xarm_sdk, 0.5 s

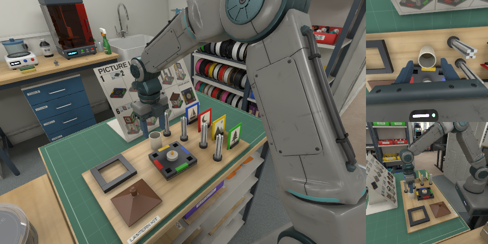R 580 109 88, 0 0 -100, 33 -95 0, 60. Camera 49 236 492, 75 -34 -57, -43 -90 -2
arm.set_servo_cartesian([580.3, 108.9, 88.1, -179.8, 0.1, 19.0])
arm.set_gripper_position(467)

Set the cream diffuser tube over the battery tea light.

arm.set_servo_cartesian([580.5, 109.2, 57.2, -179.8, 0.1, 19.0])
